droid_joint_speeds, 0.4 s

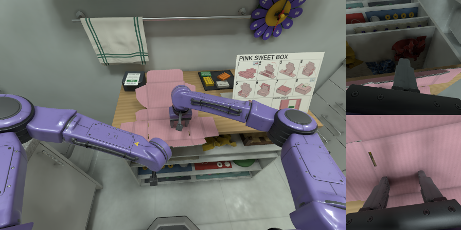R joints 83 24 88 86 -75 -96 89, 555 -57 867, 15 1 -99, -4 100 0, 60. L joints 103 24 62 126 -92 -93 123, 411 57 866, 47 9 -88, 19 96 20, 0. Torso joints 729. Base. Camera 123 -3 1441, 65 -4 -76, -5 -100 0

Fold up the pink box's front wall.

[0.01, 0.00, 0.00, 0.00, 0.01, -0.01, 0.00, 0.36, -0.02, 0.34, 0.26, -0.21, 0.30, 0.30, -1.22, 1.00, -0.003, 0.000, 0.000, 0.000]
